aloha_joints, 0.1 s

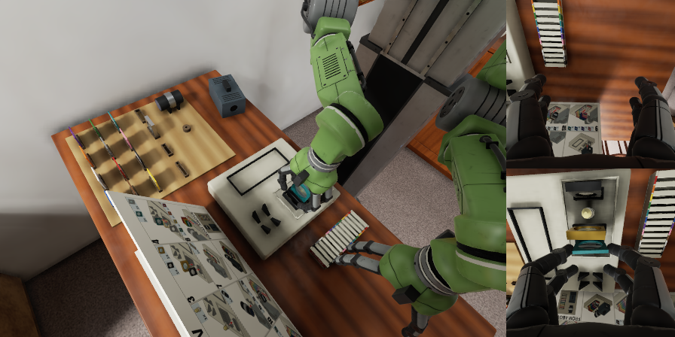R joints -48 -16 51 57 37 -119 -2, 340 70 111, 0 -9 -100, 0 100 -9, 47, tips 18 -32 147, 18 32 147, -18 28 146, -18 -29 147. L joints 20 -17 29 97 53 -139 -56, 382 306 151, 0 0 -100, -1 100 0, 126, tips 18 74 147, 18 -74 147, -18 -74 147, -18 74 147. Torso joints 813. Base. Camera 628 192 623, -39 -38 -83, -78 63 8
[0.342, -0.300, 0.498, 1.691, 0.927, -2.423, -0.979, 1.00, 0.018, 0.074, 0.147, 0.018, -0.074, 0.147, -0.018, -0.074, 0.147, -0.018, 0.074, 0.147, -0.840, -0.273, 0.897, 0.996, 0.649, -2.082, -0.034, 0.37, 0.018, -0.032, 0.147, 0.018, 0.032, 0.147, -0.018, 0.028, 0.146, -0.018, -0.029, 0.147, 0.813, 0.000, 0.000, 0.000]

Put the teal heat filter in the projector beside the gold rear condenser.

[0.342, -0.300, 0.498, 1.691, 0.927, -2.423, -0.979, 1.00, 0.018, 0.074, 0.147, 0.018, -0.074, 0.147, -0.018, -0.074, 0.147, -0.018, 0.074, 0.147, -0.813, -0.309, 0.889, 1.041, 0.650, -2.030, -0.086, 0.25, 0.018, -0.029, 0.147, 0.018, 0.028, 0.146, -0.018, 0.028, 0.146, -0.018, -0.028, 0.146, 0.813, 0.000, 0.000, 0.000]
